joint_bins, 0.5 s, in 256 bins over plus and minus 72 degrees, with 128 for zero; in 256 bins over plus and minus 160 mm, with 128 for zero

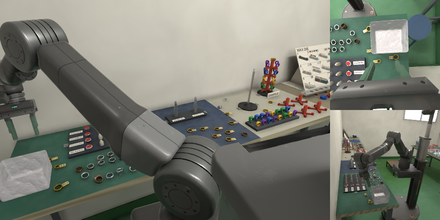R joints -46 65 35 10 93 37, 542 458 952, -28 -5 -96, -14 99 -1, 58. Torso joints 485. Base. Camera -197 123 1358, 85 -24 -47, -28 -96 -3

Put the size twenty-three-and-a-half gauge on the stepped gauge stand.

125 150 108 133 132 127 135 128 128 128 128
